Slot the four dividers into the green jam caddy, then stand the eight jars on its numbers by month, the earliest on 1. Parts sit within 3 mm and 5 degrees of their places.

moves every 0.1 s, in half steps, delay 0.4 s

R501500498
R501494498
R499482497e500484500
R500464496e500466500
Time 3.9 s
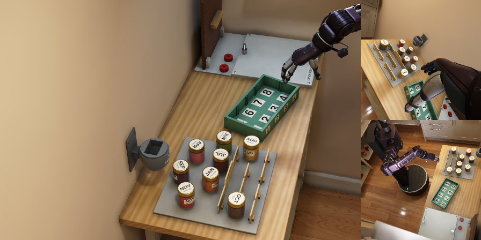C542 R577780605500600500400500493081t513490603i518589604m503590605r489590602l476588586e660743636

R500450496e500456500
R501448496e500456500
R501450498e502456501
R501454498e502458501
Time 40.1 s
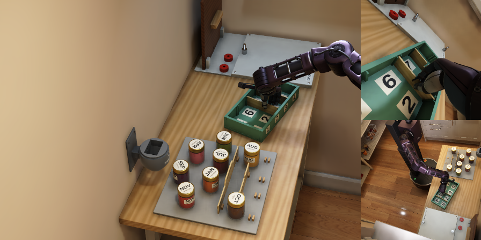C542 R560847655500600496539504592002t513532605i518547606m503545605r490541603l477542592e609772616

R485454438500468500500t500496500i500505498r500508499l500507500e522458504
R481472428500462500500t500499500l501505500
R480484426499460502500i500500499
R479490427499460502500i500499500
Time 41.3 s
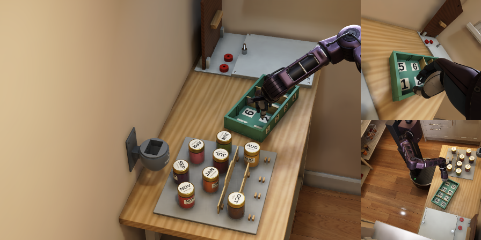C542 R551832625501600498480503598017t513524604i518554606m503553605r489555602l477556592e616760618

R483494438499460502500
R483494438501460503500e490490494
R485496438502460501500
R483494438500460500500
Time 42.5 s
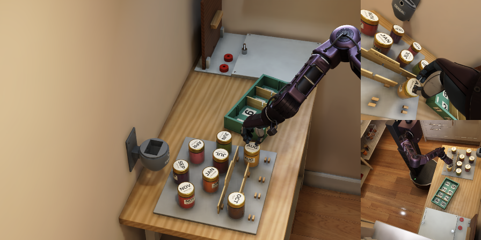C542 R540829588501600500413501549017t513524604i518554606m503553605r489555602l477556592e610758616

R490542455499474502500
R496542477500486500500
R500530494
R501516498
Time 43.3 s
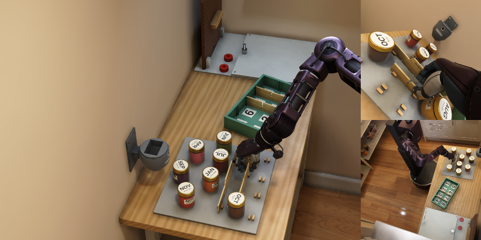C542 R534839569501600500401501513017t513524604i518554606m503553605r489555602l477556592e599764611

R501526498t500505500i500494500m500496500r500495500l500495500e496520499
R501534498e494520498
R499528497i500494499m500496500r500494500l500495500
R499518497t500504500i500494499m500496500r500494500l500495500
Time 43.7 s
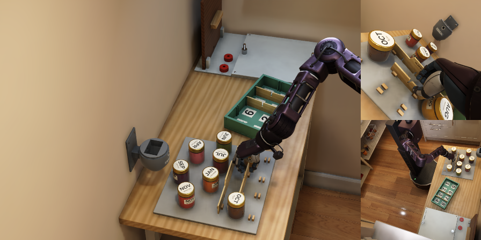C542 R534840570501600500401501513017t513524604i518554606m503553605r489555602l477556592e599765611

R496510499t500504500i500495500m500496500r500494500l500495500
Rt500504500i500496500m500496500r500494500l500495500
Rt500499500i500501500m500495500l500495500
Rt500502499i500499499m500499500r500495500l500495500
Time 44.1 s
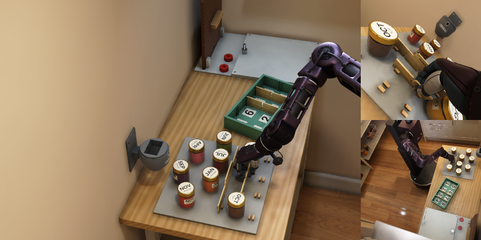C542 R534846570500600500401500513007t513529604i518548605m503549605r489549602l477551592e598769611

Rt500505499i499496499m500501500l500496500
R501494498t500505499
R501488498
R501476498
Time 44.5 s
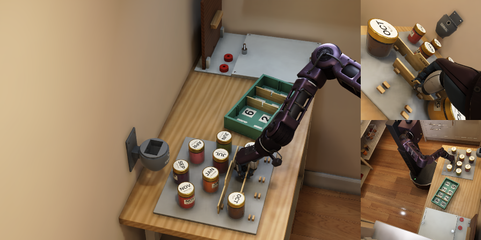C542 R534847570500600500401500513003t513530605i518546606m503544605r489542603l477545592e597770610

R501468498
R501466496
R501470496
R501480498
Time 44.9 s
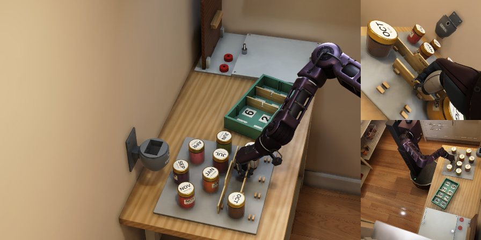C542 R534846570500600500401500513002t513531605i517545606m503546605r489540603l477542592e598769610

R499488497
hold
hold
R501500498
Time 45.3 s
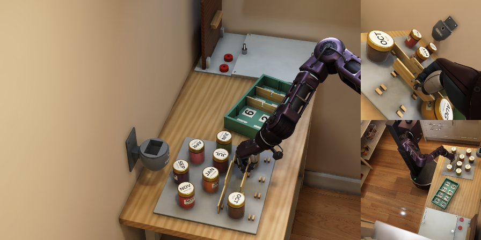C542 R534839570500600500401500513002t513531605i517545606m503546605r489540603l477542592e599765611

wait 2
R501480498499510502500e499484497
R503458499499522502500
R504446500499532502500
R506448500499538502500
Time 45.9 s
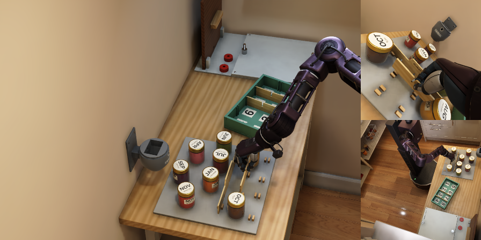C542 R534839570500600500401500513002t513531605i517545606m503546605r489540603l477542592e599764611

R507452505499540502500
R510456508499540502500
R514460514499540502500e500468494
R519466516499540502500e499452487
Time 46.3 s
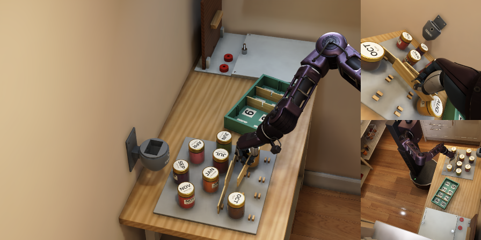C542 R534831570498600500404499529002t513531605i517545606m503546605r489540603l477542592e599760611

R522474519499540502500e501444486
R525482523499540502500e502446484
R527490525497540501500e503450482
R528496528497540501500e500452478
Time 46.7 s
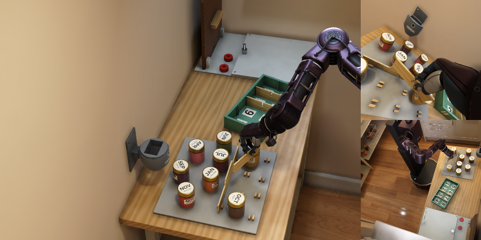C542 R536822573497600499417498555002t513531605i517545606m503546605r489540603l477542592e598756609

R525502529499538502500t499504499i500497499e496458477
R523504530499540502500e496472483
R520504531500540500500e496484488
R517504533500540500500e496484488
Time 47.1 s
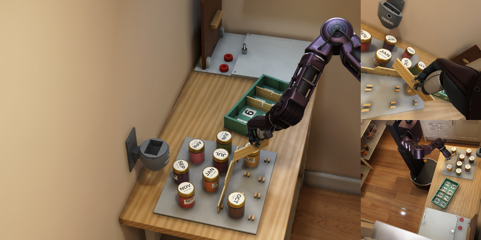C542 R542819578495600499435498576002t513531605i517545606m503546605r489540603l477542592e599745606

R515504534499540502500e497488490
R513504533499540502500e499496497
R511504537499540502500e500500500
R511506539499540502500e497492492
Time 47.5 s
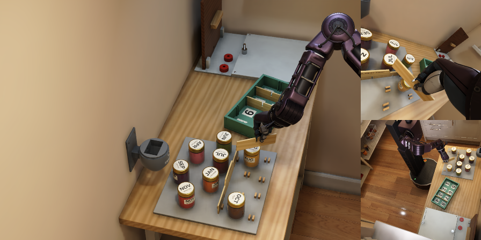C542 R546820585494600500459498591002t513530605i518545606m503546605r489540603l477542592e598739603

R509504538499540502500e496494494
R506502539499540502500e498500499
R506504541499540502500
R504506545499540502500
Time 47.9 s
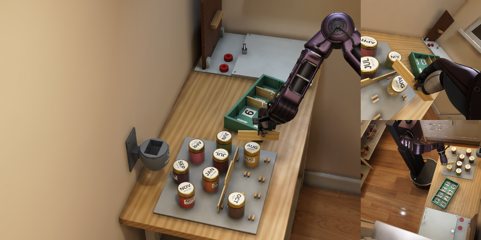C542 R549821593492600501487498599002t513530605i518545606m503546605r489540603l477542592e598737602

R505506547499540502500
R504504551499538502500
R502506561499530502500
R500508573502520501500
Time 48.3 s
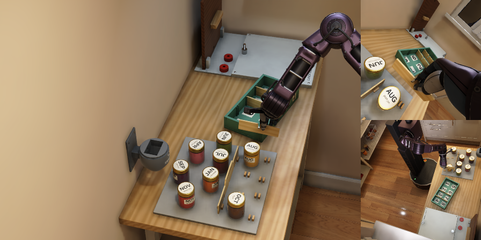C542 R550822601491600502515499599002t513530605i518545606m503546605r489540603l477542592e598737601

R499510590
R501512601500502500500
R502518606
R501522597
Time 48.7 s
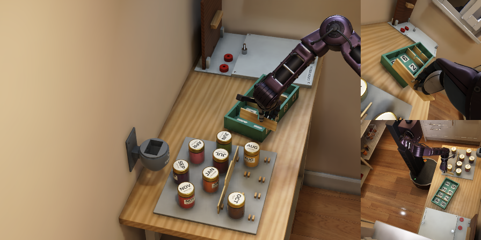C542 R550824613491599503538501592002t513530605i518545606m503546605r489540603l477542592e599741604

R499526568
R499528536
R498522510e502524507
R500512500e505520508
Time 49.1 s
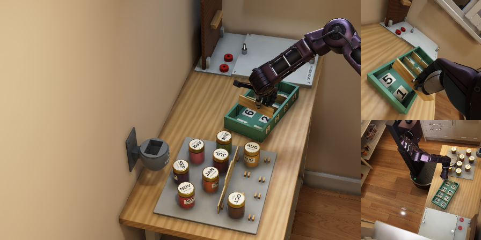C542 R551827634491600503541501591002t513531605i518545606m503546605r489540603l477542592e603747609

Re506512507
hold
hold
hold
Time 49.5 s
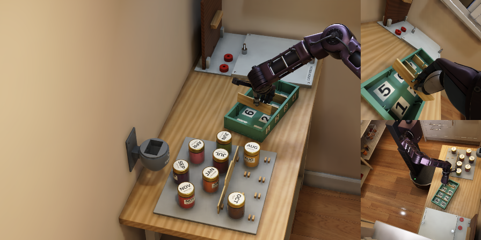C542 R550832641491600503540501591002t513531605i518545606m503546605r489540603l477542592e603753611

hold
R499504497501500503500
R499510497
R499514497
R500512496499500502500
R504508495
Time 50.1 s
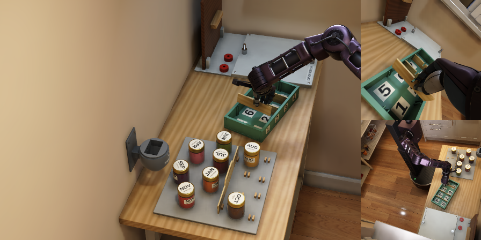C542 R550832642491600504540500591002t513531605i518545606m503546605r489540603l477542592e604755612

R507504494500500500500
R503504497496500494500
R496508499492500488500
R496510500494500489500
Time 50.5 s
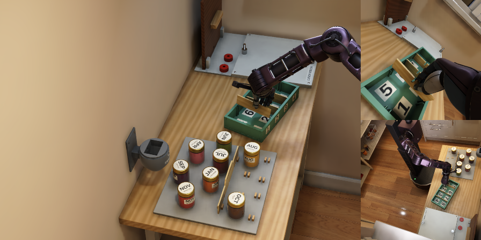C542 R550835642489599504540501591002t513531605i518545606m503546605r489540603l477542592e603756612

R498508499
hold
R501498498500500500500
hold
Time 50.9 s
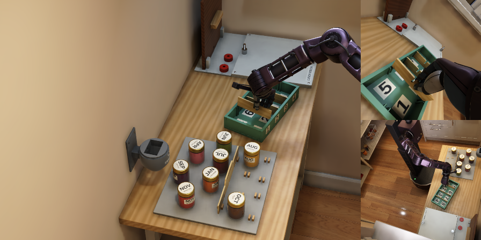C542 R550837641493600501541502591002t513531605i518545606m503546605r489540603l477542592e602757612

hold
hold
R501504496
R501510496
